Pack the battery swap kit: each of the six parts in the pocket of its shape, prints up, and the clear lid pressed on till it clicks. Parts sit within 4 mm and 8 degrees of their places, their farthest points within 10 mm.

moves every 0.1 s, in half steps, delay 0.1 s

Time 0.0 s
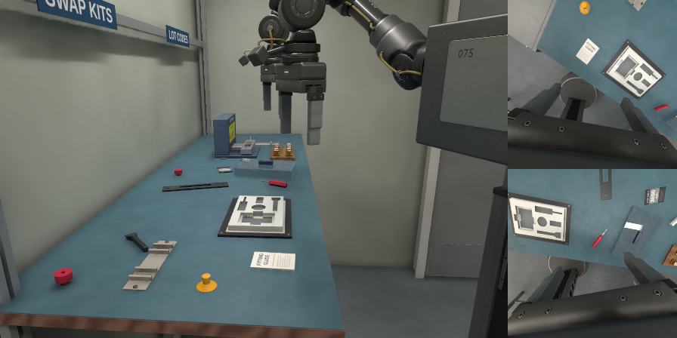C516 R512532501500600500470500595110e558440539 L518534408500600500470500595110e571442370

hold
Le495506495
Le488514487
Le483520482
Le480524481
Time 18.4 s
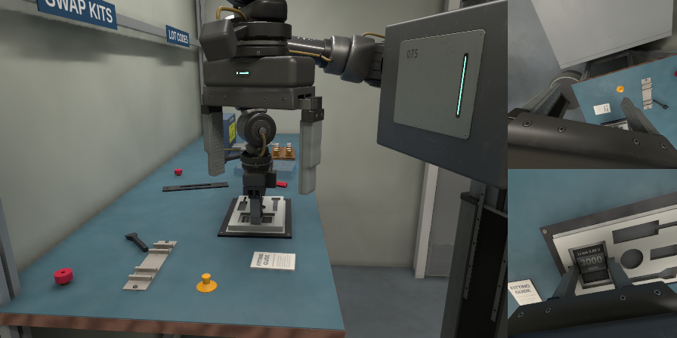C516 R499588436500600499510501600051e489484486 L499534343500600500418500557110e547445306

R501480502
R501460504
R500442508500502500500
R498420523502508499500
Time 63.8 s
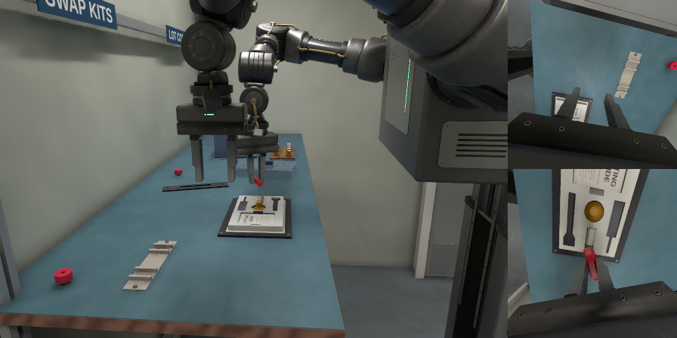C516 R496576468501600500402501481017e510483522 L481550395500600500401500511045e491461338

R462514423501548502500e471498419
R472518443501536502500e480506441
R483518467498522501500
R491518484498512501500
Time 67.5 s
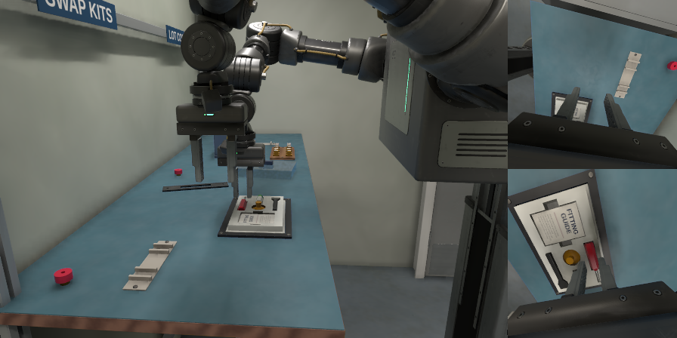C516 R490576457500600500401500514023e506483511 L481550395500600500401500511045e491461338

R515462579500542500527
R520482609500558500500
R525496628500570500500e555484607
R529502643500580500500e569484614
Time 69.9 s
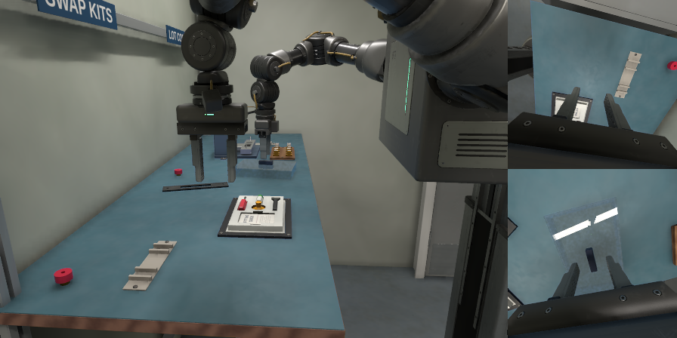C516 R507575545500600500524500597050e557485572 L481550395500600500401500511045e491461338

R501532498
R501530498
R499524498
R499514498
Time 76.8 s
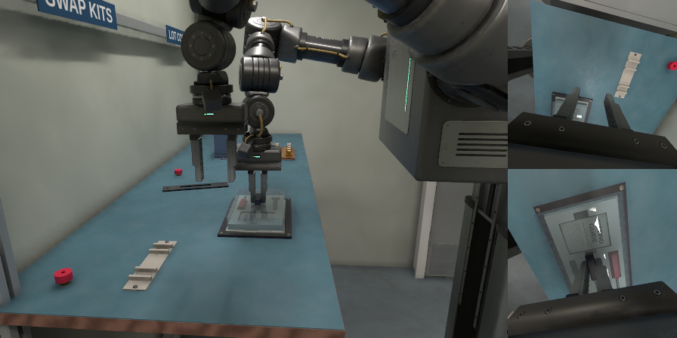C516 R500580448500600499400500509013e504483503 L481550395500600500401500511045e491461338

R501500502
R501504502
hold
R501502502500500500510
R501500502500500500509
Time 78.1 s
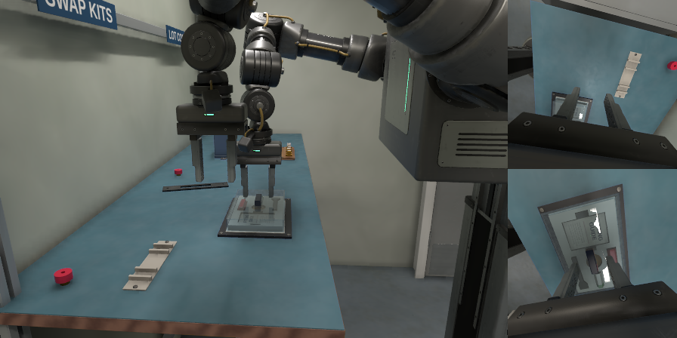C516 R500573449500600500400500509050e506477503 L481550395500600500401500511045e491461338

R502418499
R500420500
R500430500
R500446500
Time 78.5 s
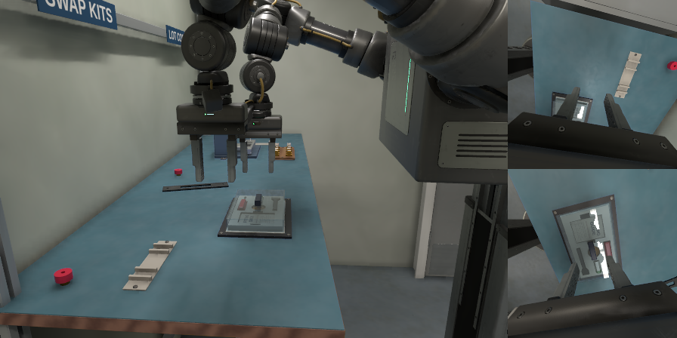C516 R500560449500600500400500509050e509468505 L481550395500600500401500511045e491461338

R500464500
R500482500
hold
hold
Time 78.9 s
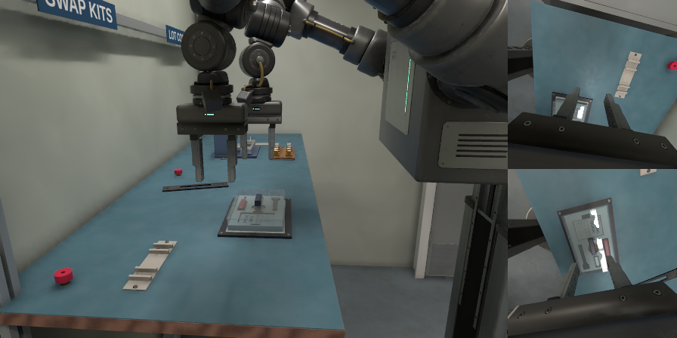C516 R500553449500600500400500509050e512463506 L481550395500600500401500511045e491461338

hold
hold
hold
hold
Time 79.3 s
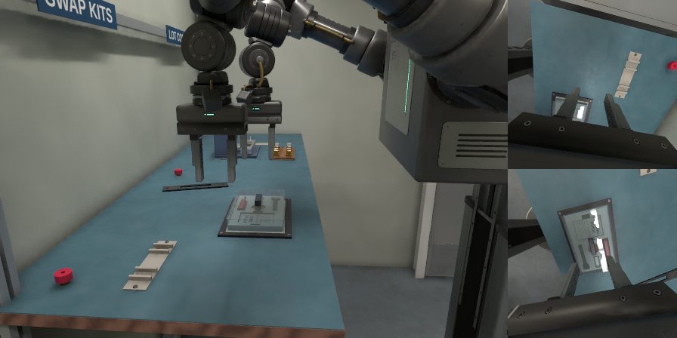C516 R500553449500600500400500509050e511463505 L481550395500600500401500511045e491461338

hold
hold
hold
hold
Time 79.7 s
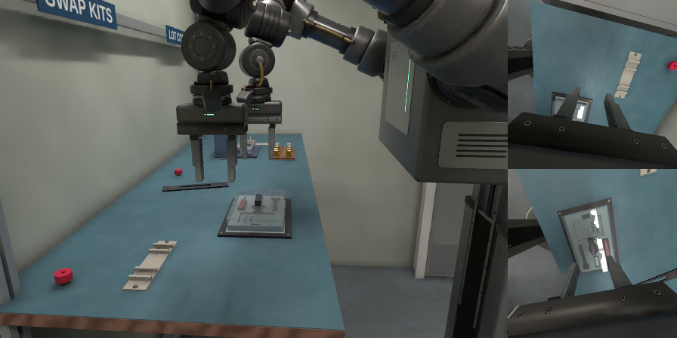C516 R500553449500600500400500509050e511463505 L481550395500600500401500511045e491461338

done
